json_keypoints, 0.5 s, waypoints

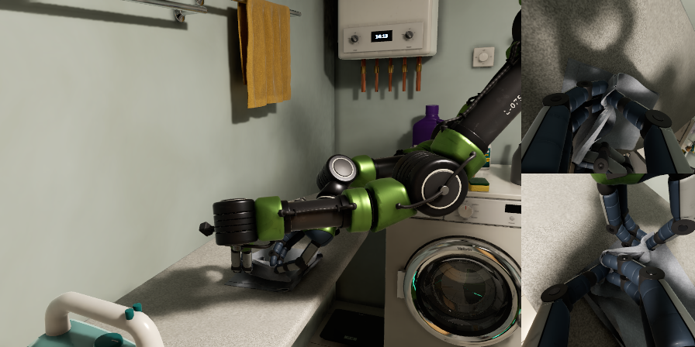R 584 369 925, 60 47 -65, 75 -61 26, 0, tips 0 -8 144, 12 2 147, -12 4 147. L 664 366 920, 26 -48 -84, 26 -80 54, 0, tips 0 6 145, 12 -8 146, -12 -8 146. Camera 218 1182 1318, 43 -88 -22, -90 -43 -4
{"right": {"points": [511.3, 312.4, 1002.3, 576.1, 374.7, 922.2, 591.1, 362.5, 927.3], "thumb": [0.0, -7.9, 144.1], "index": [11.5, 1.9, 146.6], "middle": [-11.5, 4.0, 146.6]}, "left": {"points": [633.3, 423.9, 1020.9, 666.8, 358.2, 925.7, 661.7, 374.3, 915.0], "thumb": [0.0, 5.6, 144.8], "index": [11.5, -8.4, 146.1], "middle": [-11.5, -7.7, 146.2]}}

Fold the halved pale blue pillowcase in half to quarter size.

{"right": {"points": [507.6, 325.6, 984.4, 578.1, 387.7, 909.1, 590.3, 371.9, 910.2], "thumb": [0.0, 21.8, 124.9], "index": [11.5, -22.8, 130.7], "middle": [-11.5, -22.7, 130.9]}, "left": {"points": [634.8, 435.5, 1006.2, 668.2, 369.9, 910.9, 663.1, 385.9, 900.2], "thumb": [0.0, -25.1, 123.9], "index": [11.5, 16.5, 132.7], "middle": [-11.5, 16.8, 132.7]}}
